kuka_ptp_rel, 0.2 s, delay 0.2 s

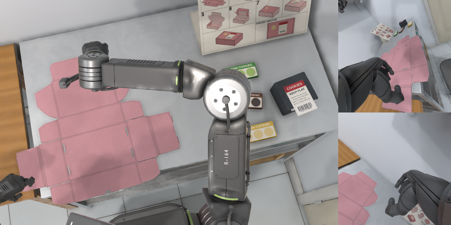R joints 126 17 -110 94 -93 70 -102, 549 3 417, 0 0 -100, 100 0 0, 19, tips 13 18 90, 14 61 92, 5 37 62, -8 34 56, -18 33 50. L joints -41 56 25 122 95 -59 -55, 317 318 122, 2 -14 -99, -53 84 -13, 18, tips 14 -18 90, 14 -61 91, 5 -37 62, -8 -34 56, -18 -33 50. Torso joints 797. Base. Camera 83 -89 1402, 28 -7 -96, -23 -97 0

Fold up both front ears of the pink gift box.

R: GRIP(18.9)
L: PTP_REL {A1 0.48, A2 0.21, A3 -1.64, A4 -0.60, A5 0.82, A6 0.73, A7 -2.21}
L: GRIP(18.2)
